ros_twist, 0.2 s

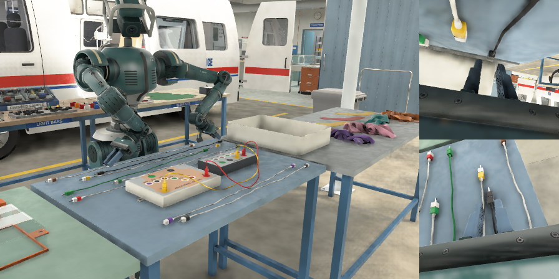R 212 -249 42, 1 -81 -59, -100 0 -1, 20. L 221 426 40, 0 81 -59, -100 1 1, 25. Base. Camera 1469 -1053 523, -64 73 -25, 75 66 2

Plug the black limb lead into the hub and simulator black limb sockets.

right_twist: {linear: {x: -0.012, y: -0.004, z: -0.063}, angular: {x: 0.00, y: 0.00, z: -0.08}}
right_gripper: {position: 0.020}
left_twist: {linear: {x: -0.002, y: 0.080, z: -0.060}, angular: {x: 0.00, y: 0.01, z: 0.12}}
left_gripper: {position: 0.025}
cmd_vel: {linear: {x: 0.000, y: 0.000}, angular: {z: 0.00}}
